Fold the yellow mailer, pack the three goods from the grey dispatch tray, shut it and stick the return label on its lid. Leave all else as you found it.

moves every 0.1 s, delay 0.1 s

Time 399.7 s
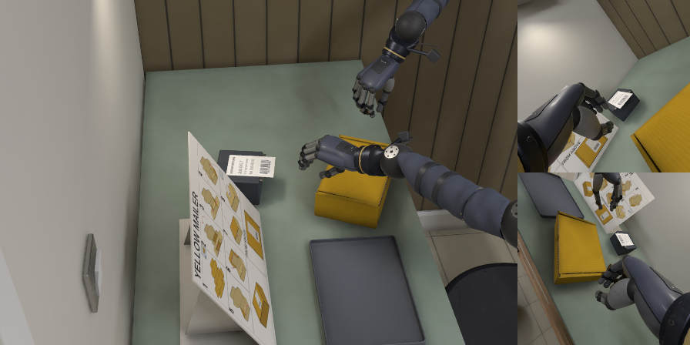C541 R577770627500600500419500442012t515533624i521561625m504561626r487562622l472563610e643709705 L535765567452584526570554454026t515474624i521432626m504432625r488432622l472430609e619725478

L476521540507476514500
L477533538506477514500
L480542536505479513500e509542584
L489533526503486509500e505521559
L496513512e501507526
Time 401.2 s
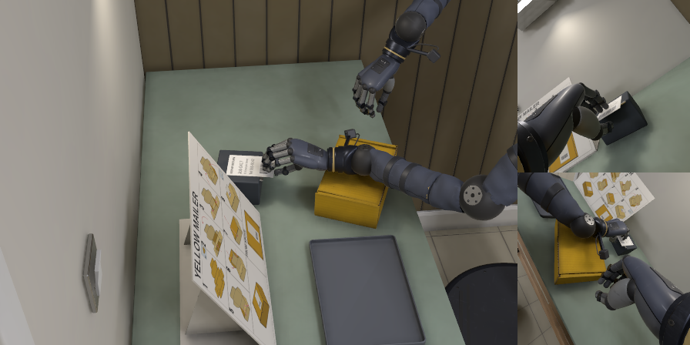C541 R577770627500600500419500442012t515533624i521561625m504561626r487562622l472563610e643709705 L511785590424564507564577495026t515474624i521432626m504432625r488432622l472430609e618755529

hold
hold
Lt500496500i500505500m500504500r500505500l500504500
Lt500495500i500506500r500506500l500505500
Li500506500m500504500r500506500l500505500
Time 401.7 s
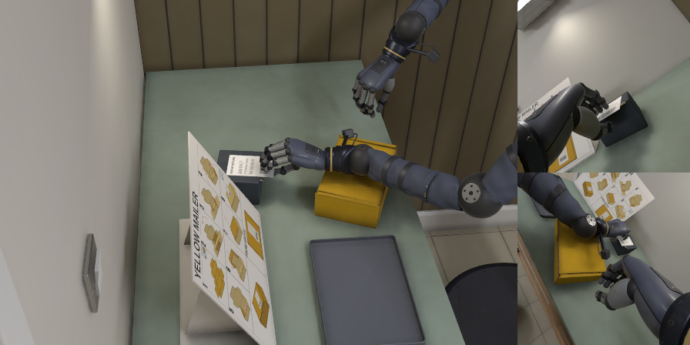C541 R577770627500600500419500442012t515533624i521561625m504561626r487562622l472563610e643709705 L510785591424564507564577495025t515473624i521433626m504433625r488433622l472431609e618755530

Lt500496500i500506500m500504500r500506499l500505500
Lt500496500i500506500m500504500r500506500l500505500
Lt500496500i500506499m500504500r500506500l500505500
Lt500496500i500507499m500505500r500505500l500505500
Lt500496500i500501499m500505500r500506500l500505500
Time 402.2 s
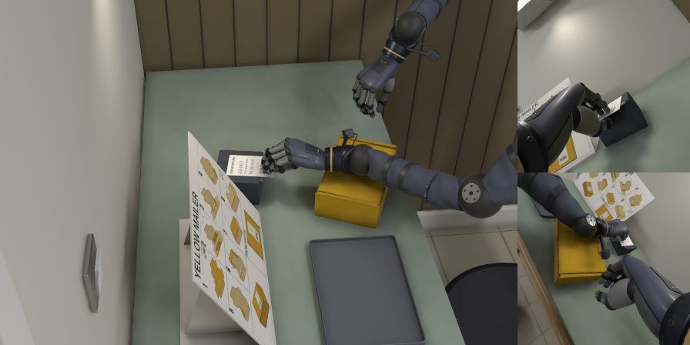C541 R577770627500600500419500442012t515533624i521561625m504561626r487562622l472563610e643709705 L510785591424564507564577495010t515466624i521442626m504440625r488443622l472439609e618755530

Lt500496500m500505500r500505500l501505500
Lt500495500m500499500l501505500
Lt500495498i500503499m500501499r500502499
Lt501492497i500505499m500502498r500503498
hold
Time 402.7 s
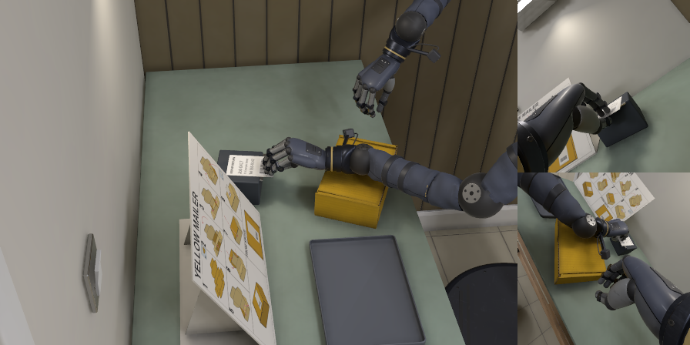C541 R577770627500600500419500442012t515533624i521561625m504561626r487562622l472563610e643709705 L511785591424564507564577494006t515464625i521443625m504442625r487446623l473447609e618755530

hold
L502499499r501503499
L505496499i499504499m500502500
L507494499t500494498i499505498
L510492499i499507497m500503499r500504498
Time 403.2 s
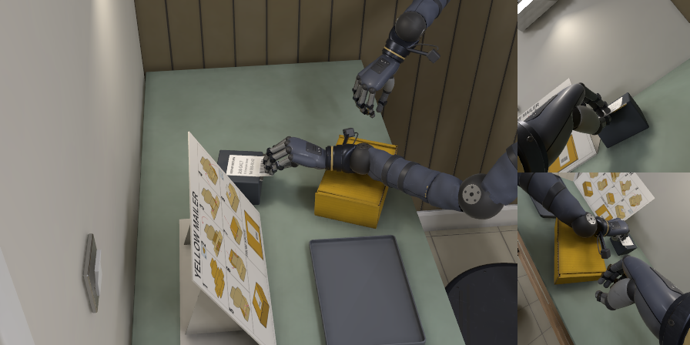C541 R576770627500600500419500442012t515533624i521561625m504561626r487562622l472563610e643709705 L511784591424564507564577494001t515460623i521444625m504444625r487446622l473447609e618755529

L512487499t500493498i500508497r500503499
L510482499t501492497
L509481499t501491497
L508480499t501491497m500503499r500501500
L508469500t501490497i499506498e498496489
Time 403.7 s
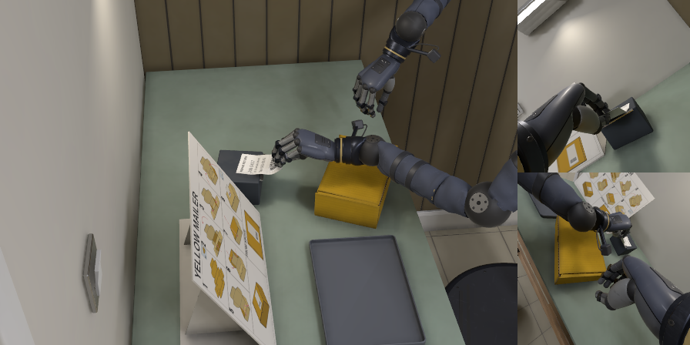C541 R577770627500600500419500442012t515533624i521561625m504561626r487562622l472563610e643709705 L516777590424564507564577495000t515458623i521448624m504445624r488450621l473447609e621756524

L510459499t501489496i499507498e495493487
L518460500500501500500t501488496i499508497m501504499r500501499l500501500e498495484
L527469500500503500500t501487495i499510496m501505498
L540481500500505500500t502485494i499510496
L551489499500507500500t502484493i499511495m500506497l500501500
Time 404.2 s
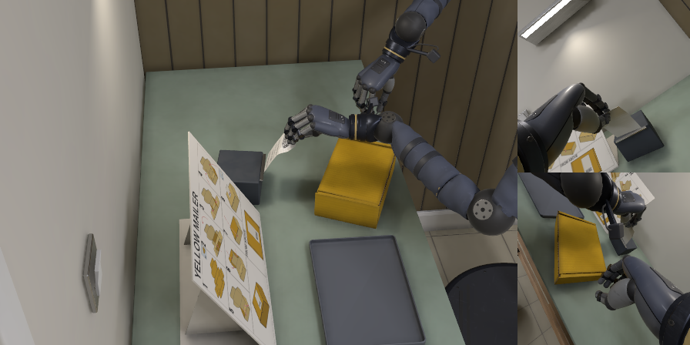C541 R577770627500600500419500442012t515533624i521561625m504561626r487562622l472563610e643709705 L525759590424564508564576493000t515458623i521448625m504446625r488451620l473448609e621755516

L558494500500509500500e523505470
L559495500500509500500e522502471
L558497500500508500500e523502474
L554498501500508500500e523502477
L542502502500507500500e519502483
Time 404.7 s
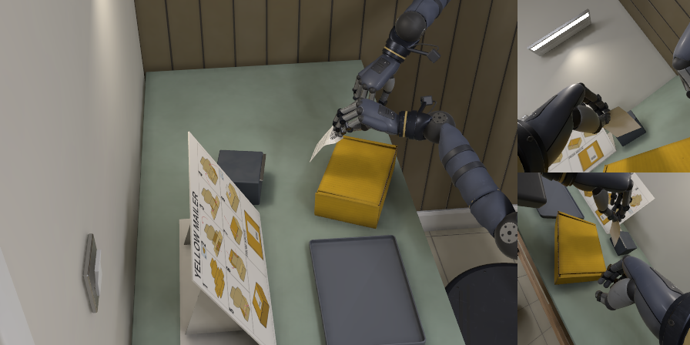C541 R577770627500600500419500442012t515533624i521561625m504561626r487562622l472563610e643709705 L554755590426564519562577484000t515458623i521448625m504446624r488451620l473449609e632757501

L527506502500505500500e513501490
L513506502
hold
hold
hold
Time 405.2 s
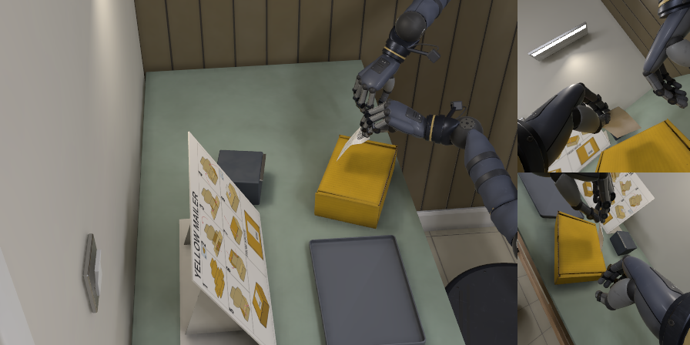C541 R577770627500600500419500442012t515533624i521561625m504561626r487562622l472563610e643709705 L567756591428564524561577479000t515458623i521448625m504446624r488451620l473449609e638758496

L500507500
L500515500
L500519500
L500518499t501485494
L502519499
